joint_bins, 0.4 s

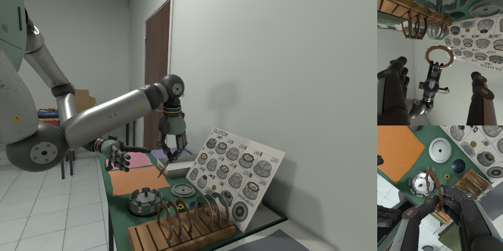R joints 18 -5 -18 99 16 -110 47, 551 -75 227, 11 13 -99, 73 -68 -1, 0, tips 0 -8 144, 23 7 147, 0 7 146, -23 6 147. L joints 28 46 -100 103 44 3 -50, 457 35 191, 71 -70 -11, 70 71 0, 126, tips 0 76 145, 23 -74 146, 0 -74 146, -23 -74 147. Torso joints 924. Base. Camera 296 -658 458, 46 86 -19, 89 -46 7

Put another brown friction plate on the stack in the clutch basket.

130 128 128 126 129 129 130 0 128 128 128 128 128 128 128 128 128 128 128 128 128 128 128 128 128 128 128 255 128 128 128 128 128 128 128 128 128 128 128 128 128 128 128 128
